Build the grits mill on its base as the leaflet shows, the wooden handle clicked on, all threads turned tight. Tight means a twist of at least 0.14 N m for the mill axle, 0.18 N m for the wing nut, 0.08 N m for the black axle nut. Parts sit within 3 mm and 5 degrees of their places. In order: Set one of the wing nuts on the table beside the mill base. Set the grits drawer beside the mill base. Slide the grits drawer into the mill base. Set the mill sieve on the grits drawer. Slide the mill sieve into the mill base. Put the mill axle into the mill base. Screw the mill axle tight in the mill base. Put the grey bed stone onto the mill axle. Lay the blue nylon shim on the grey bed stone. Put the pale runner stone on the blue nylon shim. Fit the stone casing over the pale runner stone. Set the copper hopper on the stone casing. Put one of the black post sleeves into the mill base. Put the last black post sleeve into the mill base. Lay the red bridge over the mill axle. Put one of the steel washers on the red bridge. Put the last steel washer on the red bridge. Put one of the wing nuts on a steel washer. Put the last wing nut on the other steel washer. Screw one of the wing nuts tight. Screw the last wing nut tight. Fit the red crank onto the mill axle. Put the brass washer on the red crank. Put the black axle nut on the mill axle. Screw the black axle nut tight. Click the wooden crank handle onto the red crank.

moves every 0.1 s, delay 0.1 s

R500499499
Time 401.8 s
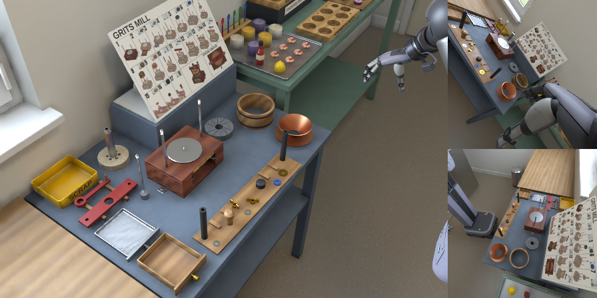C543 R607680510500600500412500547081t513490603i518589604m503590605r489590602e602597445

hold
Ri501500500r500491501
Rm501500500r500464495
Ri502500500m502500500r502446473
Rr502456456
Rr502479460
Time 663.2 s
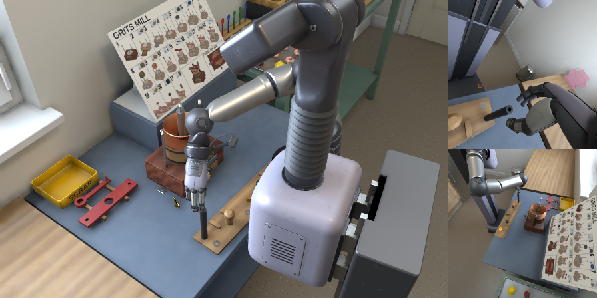C543 R482718436503600499485500401034t513516605i520563605m505563605r492534556e547654485

hold
hold
hold
hold
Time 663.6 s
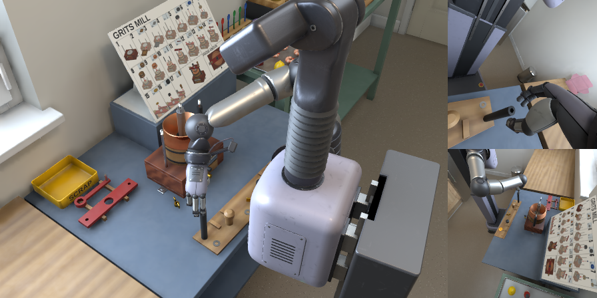C543 R482720435500600500489500401034t513516605i520563605m505563605r492534556e546655485

R501506498
R501511498499500500500
R502516498
R501516499
R500512499
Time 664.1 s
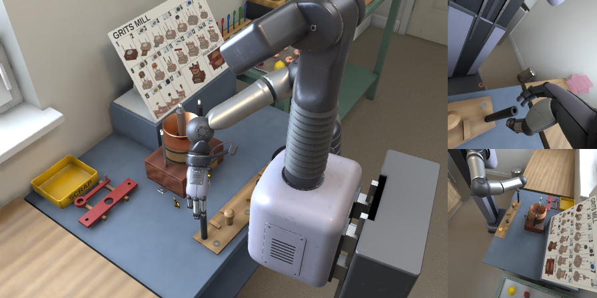C543 R482723435500600499489499401034t513516605i520563605m505563605r492534556e546656485

hold
hold
Rt500506500i500497500m500496500
Rt500507500i500496500m500495500
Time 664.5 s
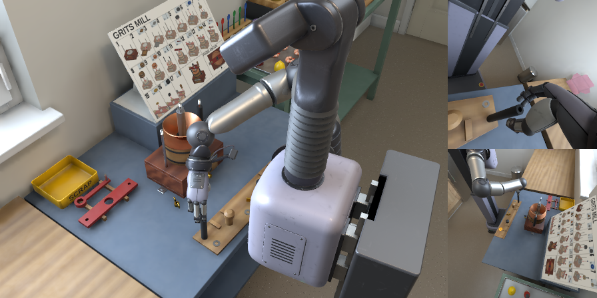C543 R482726435500600499489499401034t513516605i520563605m505563605r492534556e545657485

hold
Rt500505500i500496500m500495500
Rt500504500i500496500m500495500
Rt500504500i500496500m500495500
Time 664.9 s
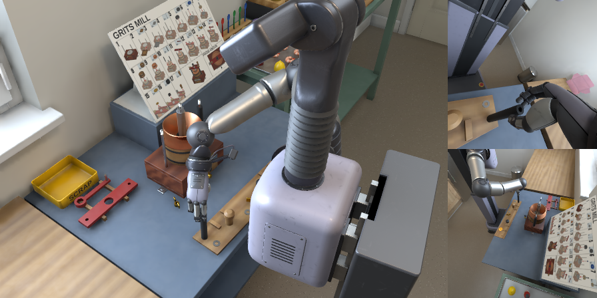C543 R482726435500600499489499401023t513523605i520559605m505558605r492534556e545657485

Rt500505500i500496500m500495500
Rt500505500i500496500m500495500
Rt500503500i500496500m500495500
Rt500499500i500496501m500501500
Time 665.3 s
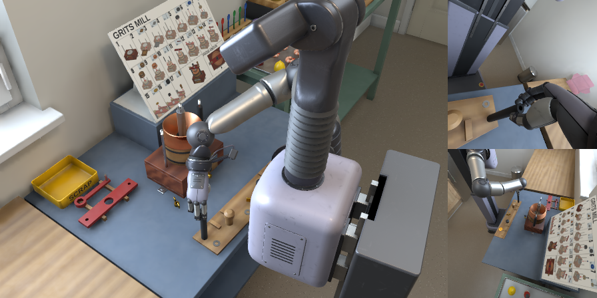C543 R482726435500600499489499401013t513527605i520554605m505552605r492534556e545657485

Rt500506498i499499500m500498499
Rt501513496i499498499m500496498r500500498
R500499499t501515495i499497498m500494497
R500493499t501510497m500495498r500500497
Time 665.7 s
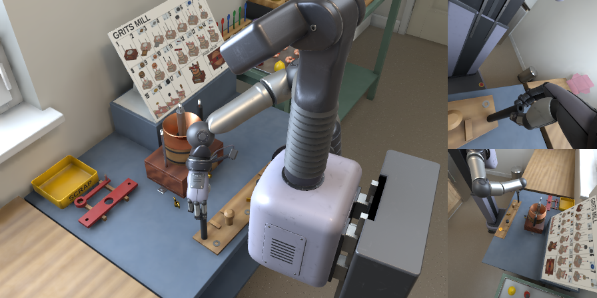C543 R482726435500600499489499401011t513529605i520553606m505551605r492534555e545657485

R500487499i499495498
R500481499r500500498
R500481499t500509497r500500498
R500485499
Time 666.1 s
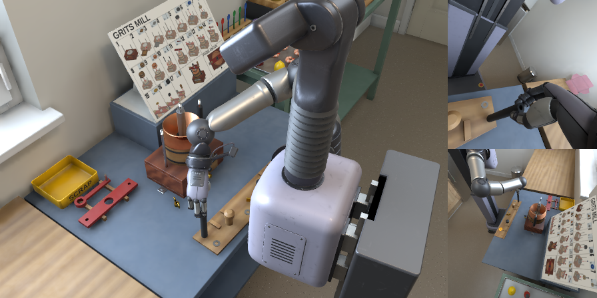C543 R482723435500600499489499401010t513530604i520554605m505551605r492534552e546656485

R500491499500500499500m500494498r500500498
hold
Rr500500498
hold
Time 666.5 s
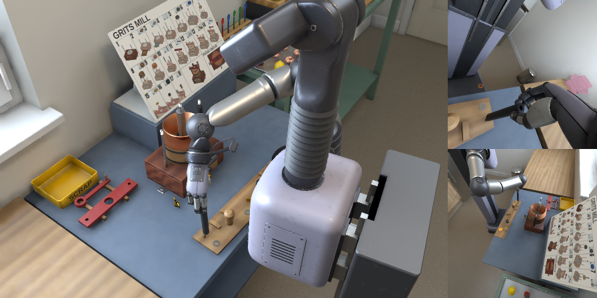C543 R482720435501600499489499401010t513529604i520553605m505551605r492534550e547655485

Rt500510497r500501498
R498498501500501500500
R497494504500504500500t500511496
R494488510500509501500r500501499
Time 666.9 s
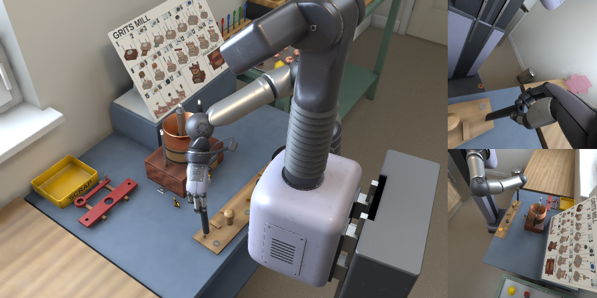C543 R482720435501600499489499401010t513529604i520553605m505551605r492535548e547655485

R491482516500515501500i499495498m500494497
R487475522500521501500t501511496
R483468529500527501500i499494498
R479460536500533501500
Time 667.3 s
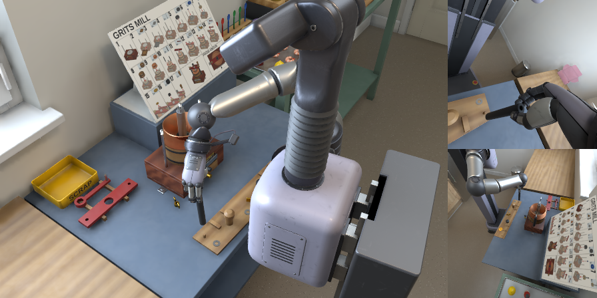C543 R479714440500600499473499404010t513529604i520553604m506551605r492536547e550653485

R476453543500539501500t501512496m499493497
R473448548501544501500t501513496
R471444552501547502500
R470442554501549502500
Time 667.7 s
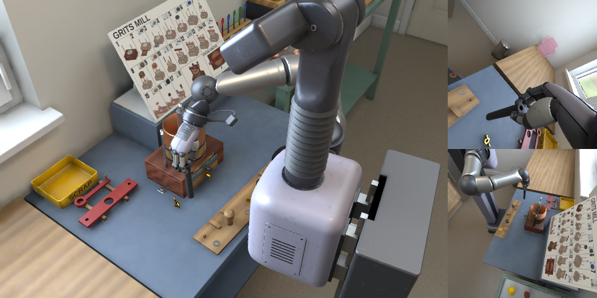C543 R471700454499600500436499423010t513530604i520553605m505551605r492536547e557650484

R470441554501549502500
R471443551500547502500
R473448547500543502500
R476454541501538501500e483492504
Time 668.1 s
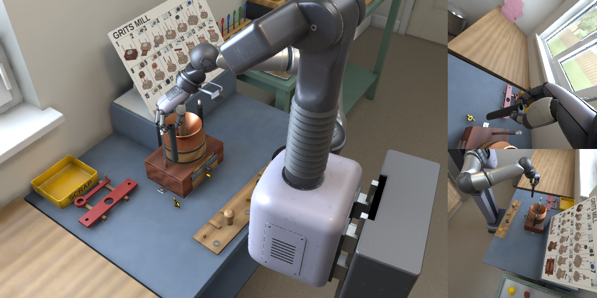C543 R462682471498600502406499465010t513530604i520553605m505551605r492536547e558647484

R479461535501533501500e482492503
R483469528501527501500e483495503
R487478522501521501500
R491490515501515500500
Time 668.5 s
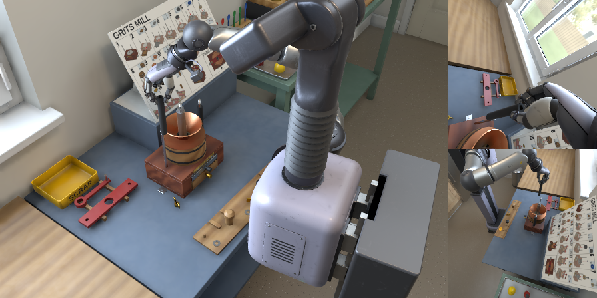C543 R456670482498600503400498500010t513530604i520553605m505551605r492536547e552645484

R495502509500509500500
R497508504500505500500
hold
hold
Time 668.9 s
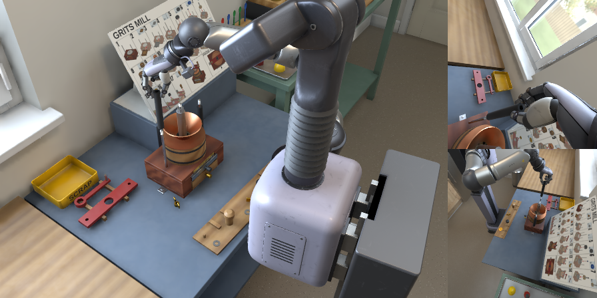C543 R454670486499600503401498510010t513530604i520553605m505551605r492536547e550644485

hold
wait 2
R499501498
R499502498500499499500
hold
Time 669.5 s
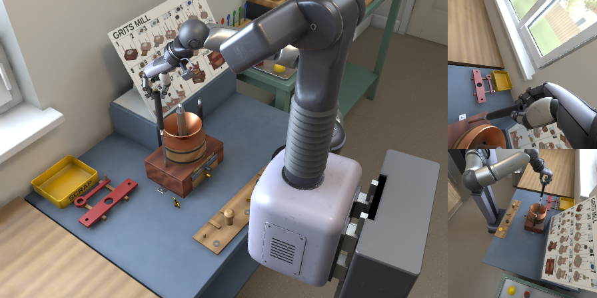C543 R454671486499600504401498511010t513530604i520553605m505551605r492536547e550644485

hold
R500500499500500499500
R500500499t500512496
hold
hold
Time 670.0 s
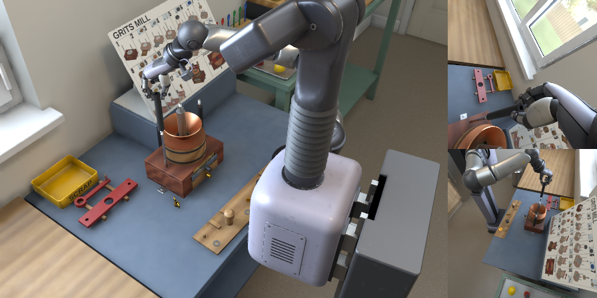C543 R454672486500600503401500510010t513530604i520553605m505551605r492536547e550644485

hold
R500500499
R500503499
R500506499
R500509499
